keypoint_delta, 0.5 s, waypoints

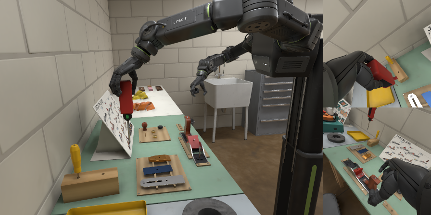R 203 264 1162, 15 94 -30, -89 0 -46, 36, tips 12 6 94, 13 73 95, 5 37 62, -8 34 56, -18 33 50. L -126 135 694, -3 100 5, 96 2 29, 35, tips 3 -15 103, 18 -61 105, 4 -64 105, -12 -63 102, -24 -58 92. Base. Camera 1357, -1 27 96, 100 3 0

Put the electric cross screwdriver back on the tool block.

R492503502498499498506499502t500500500i500500500m500500500r500500500l500500500 L491503503488500495517501503t511458482i500523492m500515495r501505499l500500500 B587482524
